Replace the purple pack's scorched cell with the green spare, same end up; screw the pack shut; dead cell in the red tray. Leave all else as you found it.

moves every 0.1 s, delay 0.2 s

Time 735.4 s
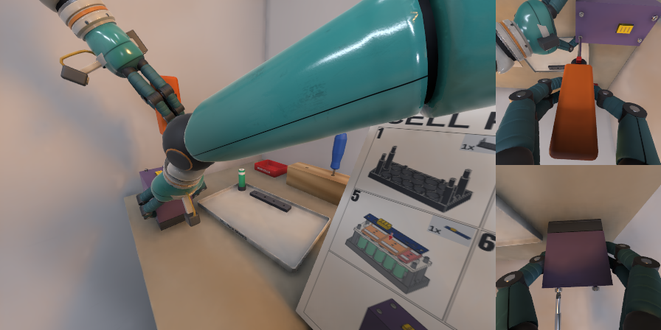C520 R453554332453570553425500433074t500452645i512543646m488543646e537486260 L458507337541585534435502576035t500525644i512473646m488473646e496429287 E533520

hold
hold
hold
hold
hold
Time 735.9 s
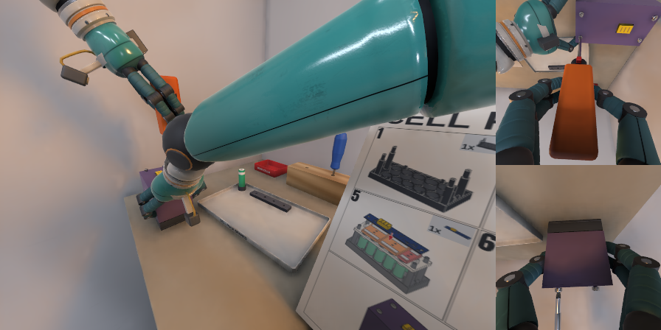C520 R453554332453570553425500433074t500452645i512543646m488543646e537486260 L458507337541585534435502576035t500525644i512473646m488473646e496429287 E533520

hold
hold
hold
hold
hold
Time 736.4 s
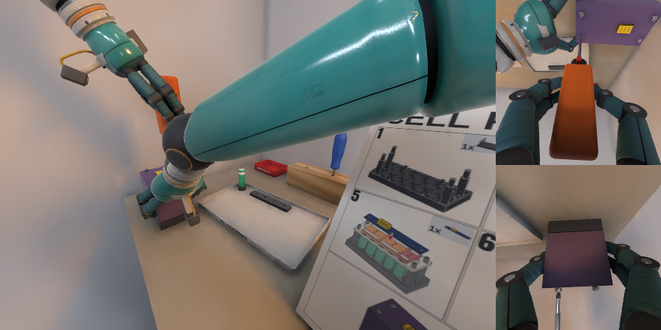C520 R453554332453570553425500433074t500452645i512543646m488543646e537486260 L458507337541585534435502576035t500525644i512473646m488473646e496429287 E533520

L499503500
L499497500
L500492500
L501488500
L500491499
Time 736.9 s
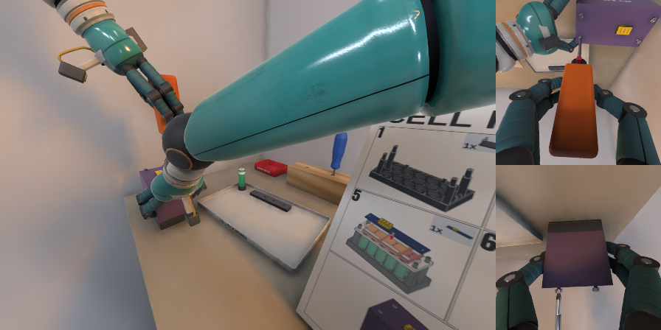C520 R453554332453571553425500433074t500452645i512543646m488543646e538485260 L457506336541585533435502576035t500525645i512473647m488473646e496428286 E533520

hold
L500499500
hold
Rt500526497i500478497m500478497 L502500501
Rt500509500i500492500m500493500 L511500505
Rt500499500i500501500m500501500 L522499510
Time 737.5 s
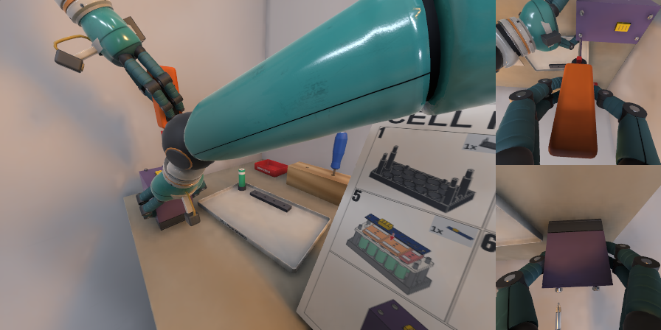C520 R453554332453571553425500433074t500452645i512543646m488543646e538485260 L457503336541585533435502576035t500525644i512473647m488473646e497427284 E533520

Rt500498500i500502500m500502500 L536498517499500500500e515506483
Rt500497500i500503500m500503500 L547497522e517509481
Rt500497500i500504500m500504500 L553497525e517511481
R501500499t500489500i500512500m500512500 L555497526
R503495497t500493500 L556495527
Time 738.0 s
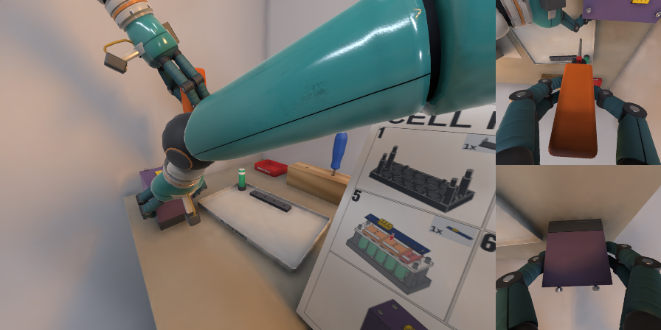C520 R453554332453571553425500433079t500449645i512545647m488545647e538485260 L472502344541585533435502576035t500525644i512473647m488473646e503430278 E533520

R506491492t500496500i500508500 L556498527
R510485488 L556498527500500500500
R514481485 L557497527
R518479481 L557498527
R522481479 L556498527500500500500e499511513
